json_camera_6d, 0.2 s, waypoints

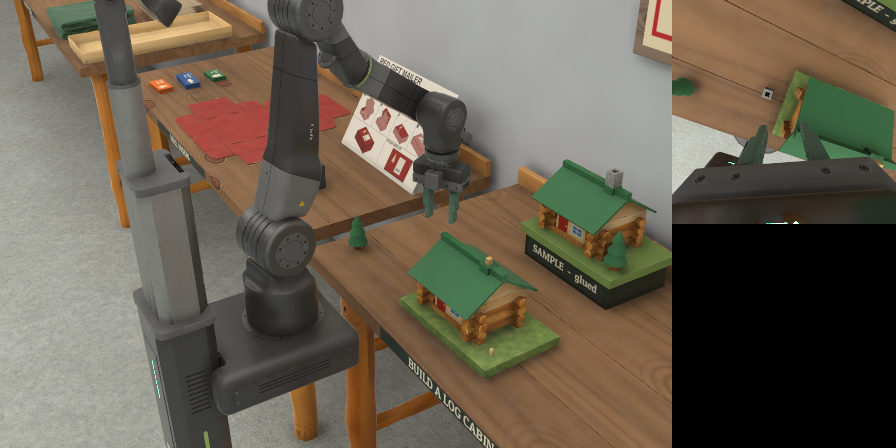R 220 -21 1693, 5 87 49, 83 24 -51, 44. Base. Camera 1036, -4 -86 -50
{"arm": {"position": [0.220, -0.021, 1.693], "rotation": [0.561, -0.433, 0.706, 0.827, 0.243, -0.507], "gripper": 0.044}, "base": [0.000, 0.000, 0.000]}

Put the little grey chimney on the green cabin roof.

{"arm": {"position": [0.206, -0.028, 1.726], "rotation": [0.805, -0.327, 0.496, 0.592, 0.382, -0.709], "gripper": 0.044}, "base": [0.000, 0.000, 0.000]}
